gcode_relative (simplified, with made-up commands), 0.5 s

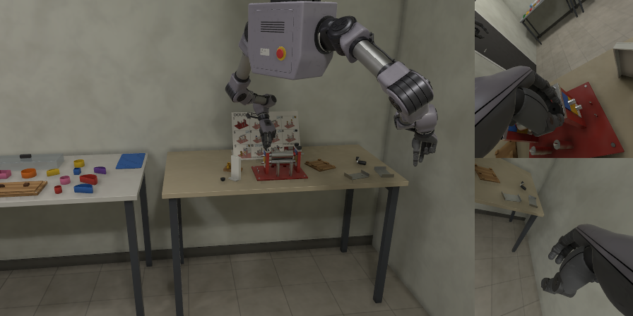R 321 -386 312, 0 0 -100, 94 34 0, 36, tips 15 21 125, 23 72 126, 5 72 125, -11 40 66, -27 38 59. L 300 460 161, 2 0 -100, 31 95 0, 17, tips 16 -32 123, 22 -64 125, 5 -64 125, -12 -43 55, -28 -40 51. Base. Camera -1059 -1083 822, 57 75 -34, 80 -60 0

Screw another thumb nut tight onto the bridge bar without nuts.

T2 G91 G1 X0.9 Y0.6 Z1.2 A0.0 B0.0 C-24.5 S2.0
T2 M100 (thumb) -1.2 -0.7 -0.5
T2 M100 (index) 0.1 1.5 -1.2
